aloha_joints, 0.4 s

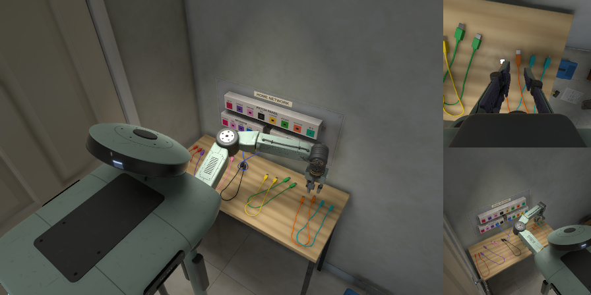R joints -16 105 94 91 -94 -84 -81, 754 -268 104, 20 2 -98, 12 -99 1, 27. Torso joints 588. Base. Camera -167 -499 1123, 59 48 -65, 59 -81 -6
[-0.285, 1.840, 1.636, 1.585, -1.641, -1.463, -1.419, 0.22, 0.588, 0.000, 0.000, 0.000]

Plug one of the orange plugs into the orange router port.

[-0.254, 1.845, 1.661, 1.546, -1.643, -1.459, -1.408, 0.22, 0.588, 0.000, 0.000, 0.000]
